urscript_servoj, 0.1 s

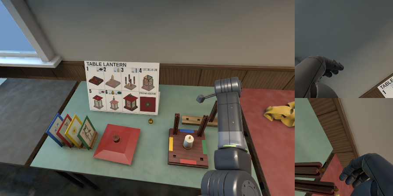R joints 42 57 -16 56 26 -58 -11, 504 -732 203, -13 -54 -83, 97 -25 0, 37, tips 15 21 124, 21 73 125, 4 73 125, -12 74 122, -28 76 109. L joints 91 23 -42 98 47 -88 35, 549 63 585, 47 -17 -87, -81 30 -50, 96, tips 15 12 123, 21 -106 124, 4 -106 125, -13 -107 122, -28 -104 102. Torso joints 380. Base. Camera 101 -330 750, 66 -4 -75, -13 -99 -6
servoj([0.7340, 0.9942, -0.2867, 0.9839, 0.4571, -1.0139, -0.1961]) # right
rq_move(156) # right
set_thumb([0.015, 0.021, 0.124]) # right
set_index([0.021, 0.073, 0.125]) # right
set_middle([0.004, 0.073, 0.125]) # right
set_ring([-0.012, 0.074, 0.122]) # right
set_little([-0.028, 0.076, 0.109]) # right
servoj([1.5799, 0.4005, -0.7357, 1.7048, 0.8206, -1.5358, 0.6159]) # left
rq_move(0) # left
set_thumb([0.015, 0.012, 0.123]) # left
set_index([0.021, -0.106, 0.124]) # left
set_middle([0.004, -0.106, 0.125]) # left
set_ring([-0.013, -0.107, 0.122]) # left
set_little([-0.028, -0.104, 0.102]) # left
set_torso([0.380])
set_base([0.000, 0.000, 0.0000])

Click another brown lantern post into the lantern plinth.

servoj([0.7042, 0.9668, -0.2901, 0.9406, 0.4322, -0.9539, -0.1713]) # right
set_index([0.021, 0.074, 0.125]) # right
set_middle([0.004, 0.074, 0.125]) # right
set_ring([-0.012, 0.075, 0.122]) # right
set_little([-0.028, 0.077, 0.109]) # right
set_base([0.000, 0.000, 0.0002])
